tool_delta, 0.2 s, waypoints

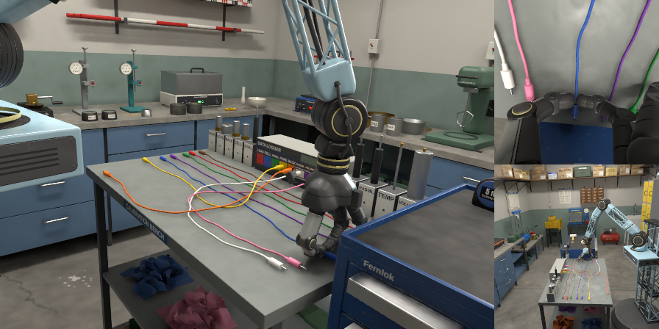R 175 386 682, 2 100 1, 72 -2 70, 0, tips 0 -14 158, 30 124 158, 0 9 161, -30 122 159. Base. Camera 1242, 2 29 96, 100 -6 0

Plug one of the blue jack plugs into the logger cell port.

R500500498499500501501t500502499i500497502m500494497r500498501 B500500500
